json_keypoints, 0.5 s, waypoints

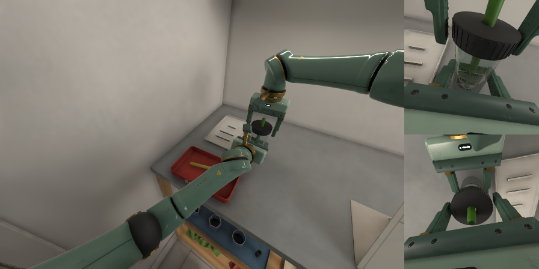R 627 -168 120, -1 0 -100, 43 90 0, 81. L 631 -170 53, 80 -51 -31, -54 -84 0, 61. Base. Camera 182 7 450, 77 7 -64, 9 -100 0
{"right": {"points": [628.1, -167.9, 240.4, 605.5, -213.2, 120.4, 649.0, -121.9, 120.4]}, "left": {"points": [535.1, -108.6, 90.4, 609.2, -204.3, 53.1, 652.9, -136.2, 53.1]}, "base": [0.0, 0.0, 0.000]}

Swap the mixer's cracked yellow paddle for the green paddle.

{"right": {"points": [628.0, -167.6, 240.2, 654.2, -210.5, 120.1, 599.8, -125.2, 120.4]}, "left": {"points": [534.8, -108.9, 90.4, 611.8, -200.2, 53.2, 650.1, -140.4, 53.3]}}
